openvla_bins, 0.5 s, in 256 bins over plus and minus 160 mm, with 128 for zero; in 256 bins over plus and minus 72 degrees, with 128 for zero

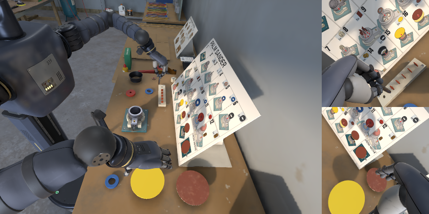R -44 172 479, -6 71 70, 90 -27 35, 96, tips 15 -12 123, 21 106 124, 4 106 125, -13 107 122, -28 104 102. L -8 -186 930, -6 71 70, -97 -19 11, 0, tips 15 -41 124, 24 -56 126, 6 -53 125, -10 -40 60, -21 -40 54. Base. Camera 656, 6 -71 -70

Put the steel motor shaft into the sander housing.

128 128 128 128 128 128 255 128 128 128 128 128 128 128 128 128 128 128 128 128 128 128 78 188 46 124 169 168 2 127 128 128 128 128 128 128 128 128 128 127 127 128 127 127 128 128 128
